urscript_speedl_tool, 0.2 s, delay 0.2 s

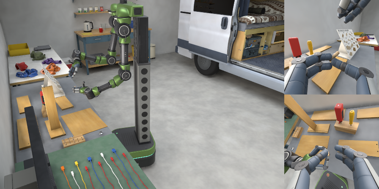R -653 745 1967, -29 76 -59, -72 23 65, 16, tips 0 -17 146, 12 16 147, -12 16 147. L -635 854 1922, -93 3 38, 38 12 92, 0, tips 0 8 129, 12 -8 131, -12 -5 129. Base. Camera 1045, 0 43 90, 100 1 0

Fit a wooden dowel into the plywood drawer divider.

speedl(in_tool([-0.067, -0.034, 0.049, 0.04, 0.08, -0.20]), a=5) # right
rq_move(223) # right
set_thumb([0.000, 0.000, 0.000]) # right
set_index([0.000, 0.000, 0.000]) # right
set_middle([0.000, 0.000, 0.000]) # right
speedl(in_tool([0.000, 0.000, 0.000, 0.00, 0.00, 0.00]), a=5) # left
rq_move(255) # left
set_thumb([0.000, 0.000, 0.000]) # left
set_index([0.000, 0.000, 0.000]) # left
set_middle([0.000, 0.000, 0.000]) # left
set_base([0.000, 0.000, 0.00])
